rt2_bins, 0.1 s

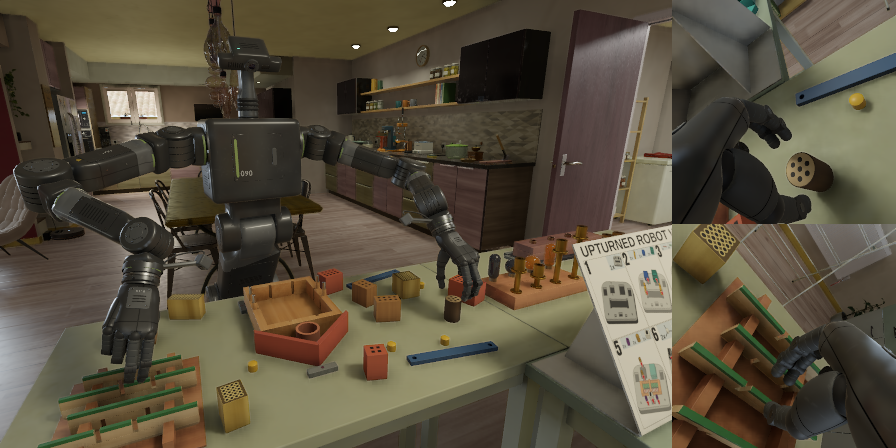R 519 -376 73, -3 -25 -97, 99 -11 0, 25, tips 15 27 125, 24 67 126, 6 66 125, -10 40 66, -22 39 59. L 585 304 82, 0 0 -100, -100 -6 0, 58, tips 15 -10 125, 24 -83 126, 6 -83 125, -10 -40 66, -21 -39 60. Base. Camera 1147 -336 462, -84 47 -26, 49 87 -1

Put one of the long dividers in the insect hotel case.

0 128 129 126 128 128 128 209 128 133 128 128 124 128 128 124 128 128 128 128 128 128 128 128 128 128 128 128 128 99 128 128 128 128 128 128 128 128 128 128 128 128 128 128 128 128 128 128
